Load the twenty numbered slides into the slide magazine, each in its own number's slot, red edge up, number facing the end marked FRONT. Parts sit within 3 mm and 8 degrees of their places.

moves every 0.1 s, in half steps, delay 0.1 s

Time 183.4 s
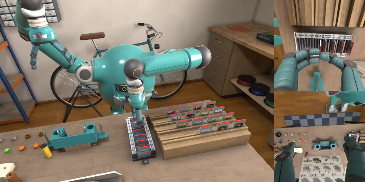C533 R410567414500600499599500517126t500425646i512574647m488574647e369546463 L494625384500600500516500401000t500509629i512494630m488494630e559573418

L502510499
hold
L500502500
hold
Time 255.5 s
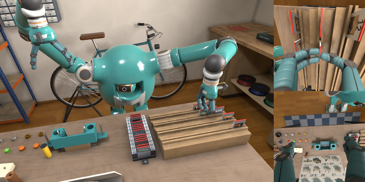C533 R410567414500600499599500517126t500425646i512574647m488574647e369547463 L570632402500600500516500401000t500509629i512493631m488493630e609580466

L483464499t500490494i500509496m500508496
L465462496i500509495
L435468492e477476461
L410476490e467472446
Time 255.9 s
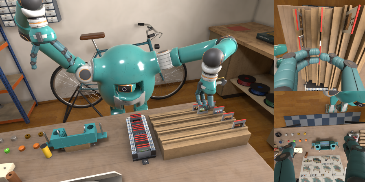C533 R410567414500600499599500517126t500425646i512574647m488574647e369547463 L566625402500600500516500401000t500509629i512494630m488494630e607578463

L397482491e459474437
L396488489e454480434
L396490489e447478435
L394494490e443478436
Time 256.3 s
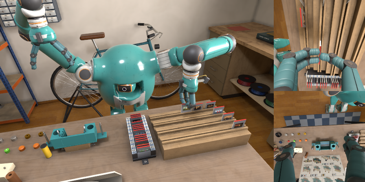C533 R410568414500600499599500517126t500425646i512574647m488574647e369546463 L545620399500600500516500401000t500509629i512494630m488494630e599572450

L394494490e437478438
L396496489
L396500489
L395500488
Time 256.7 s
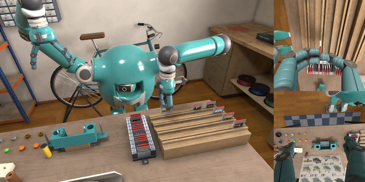C533 R410567414500600499599500517126t500425646i512574647m488574647e369547463 L522619397500600500516500401000t500509629i512494630m488494630e585568436

L396504489
L402508490e420490458
L423514493e434494469
L448522495e458504478
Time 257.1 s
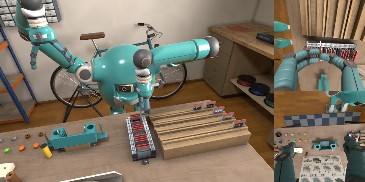C533 R410567414500600499599500517126t500425646i512574647m488574647e369546463 L499620394500600500516500401000t500509629i512494630m488494630e567566425

L476528497501500502500e481510487
L493526498
L500518500
L501510502
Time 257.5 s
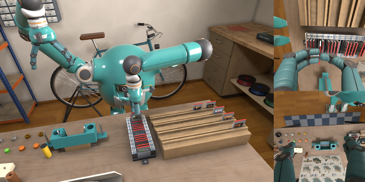C533 R410568413500600499599500517126t500425646i512574647m488574647e369547463 L492625393500600500516500401000t500509629i512494630m488494630e561567422

hold
L500502500
hold
hold
hold
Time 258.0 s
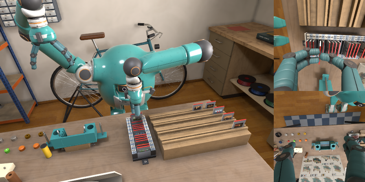C533 R410567414500600499599500517126t500425646i512574647m488574647e369547463 L492627394500600500516500401000t500509629i512494630m488494630e561568422

L500506500
L498512501
L498514501
L500514500
L500516500
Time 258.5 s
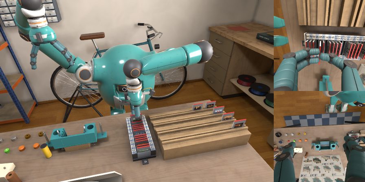C533 R410567414500600499599500517126t500425646i512574647m488574647e369547463 L492629394500600500516500401000t500509629i512494630m488494630e561568421

L500518500
L500516500
L502514499
hold
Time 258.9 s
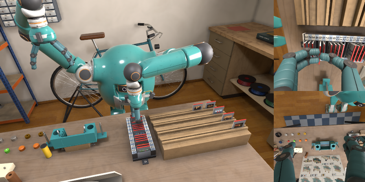C533 R410567414500600499599500517126t500425646i512574647m488574647e369547463 L492632394500600500516500401000t500509629i512494630m488494630e562570420

L500504500
hold
hold
Lt500492495i500507496m500506497
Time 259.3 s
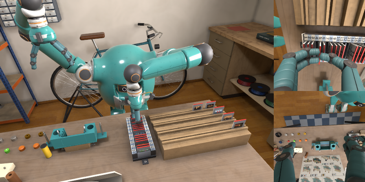C533 R410567414500600499599500517126t500425646i512574647m488574647e369547463 L492634394500600500516500401000t500509629i512494630m488494630e562571420

L500502500t500497499i500503499m500502499
Lt500501500i500499500m500499500
Lt500502500i500498500m500498500
L500498500t500503500i500497500m500497500
L502492499t500504500i500496500m500496500
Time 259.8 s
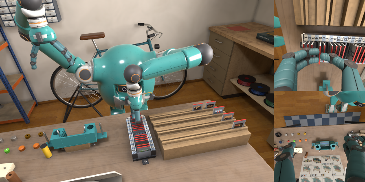C533 R410567414500600499599500517126t500425646i512574647m488574647e369547463 L492634394500600500516500401001t500510629i512492631m488492630e562571420

L503478500t500506500i500494500m500494500
L511462504t500504500
L537450513
L568448521
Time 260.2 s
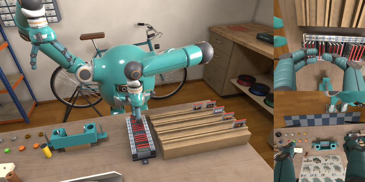C533 R410567414500600499599500517126t500425646i512574647m488574647e369547463 L493629394500600500516500401012t500516629i512487631m488487630e563569421

L590458528i500499500
L600470533
L602482533e584500565
L602488533e580506569
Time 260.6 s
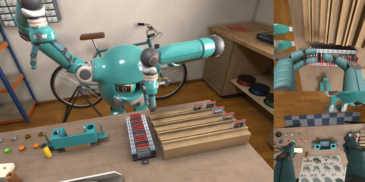C533 R410567414500600499599500517126t500425646i512574647m488574647e369547463 L511620400499600500516500401014t500516629i512485631m488485630e578567432

L602494533e575512572
L602500533
L604504532
L604510532499500498500
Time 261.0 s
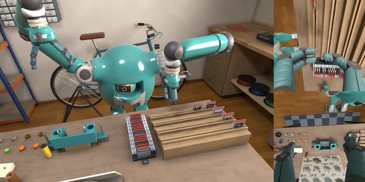C533 R410567414500600499599500517126t500425646i512574647m488574647e369547463 L533618407499600500516500401014t500516629i512485631m488485630e596569448

L601518532
L598524532
L590536528
L576546524
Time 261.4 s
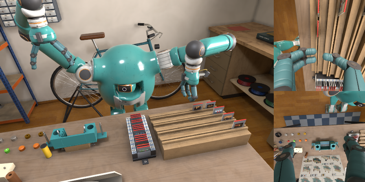C533 R410567414500600499599500517126t500425646i512574647m488574647e369547463 L556622415499600499516499401014t500516629i512485631m488485630e608576467

L547542515
L518532506
L504520499
L500512500
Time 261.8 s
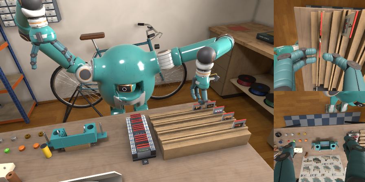C533 R410567414500600499599500517126t500425646i512574647m488574647e369547463 L567631418500600500516500401014t500516629i512485631m488485630e612581478

hold
L500502500
hold
hold
hold
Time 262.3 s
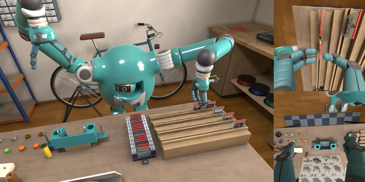C533 R410567414500600499599500517126t500425646i512574647m488574647e369546463 L567632418500600500516500401014t500516629i512485631m488485630e612581478

L500512500t500495500i500505500m500505500
L502524499
L502520499t500495500i500505500
L500510500t500496500i500505500m500505500
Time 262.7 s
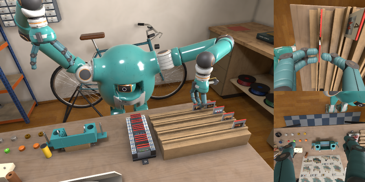C533 R410567414500600499599500517126t500425646i512574647m488574647e369546463 L567636418500600500516500401006t500512629i512489631m488489630e612582478

L500504500i500505500m500505500
Lt500497500i500505500m500505500
Lt500499499i500502499m500501499
L500498500t500495496i500504497m500503497
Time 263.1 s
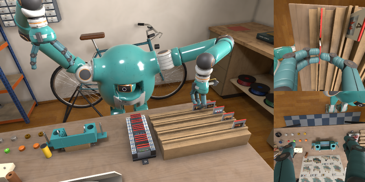C533 R410567414500600499599500517126t500425646i512574647m488574647e369546463 L567636418500600500516500401000t500510630i512493631m488493631e612582478

L500486500t500491493i500507494m500507495
L497470500t500490493i500508494m500508495
L488456495t500490494i500509495m500508496
L471450488e487478469
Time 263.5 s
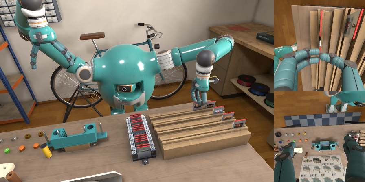C533 R410567414500600499599500517126t500425646i512574647m488574647e369547463 L567632418500600500516500401000t500509628i512494630m488493629e612581478

L442452479
L417458468
L405470463
L401478461
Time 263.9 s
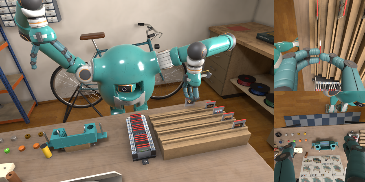C533 R410567414500600499599500517126t500425646i512574647m488574647e369547463 L553622412500600500516500401000t500509628i512494630m488493630e607576466

L400484460
L398488461e433472415
L398492461e428472422
L398494461e423480426
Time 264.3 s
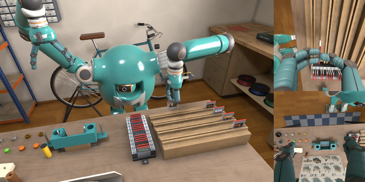C533 R410567414500600499599500517126t500425646i512574647m488574647e369547463 L531619404500600500516500401000t500509628i512494630m488493630e595570446

L400498460e417484431
L400500460501500502500
L398504461
L402510463
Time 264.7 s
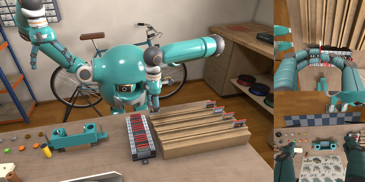C533 R410567414500600499599500517126t500425646i512574647m488574647e369546463 L508618395500600501516501401000t500509628i512494630m488493630e576566431

L423518471
L448526479
L474530488
L492530497
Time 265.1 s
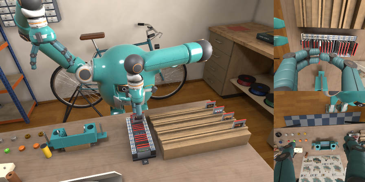C533 R410567414500600499599500517126t500425646i512574647m488574647e369546463 L493623389500600500516500401000t500509628i512494630m488493630e561567422

L501520502
L503510500
L502506499
hold
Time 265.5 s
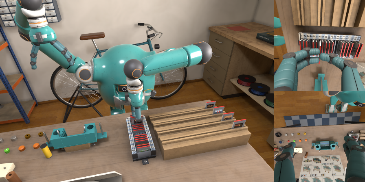C533 R410567414500600499599500517126t500425646i512574647m488574647e369546463 L493627389500600500516500401000t500509628i512494630m488493630e561569420

hold
hold
L498506501
L498512501
L498514501
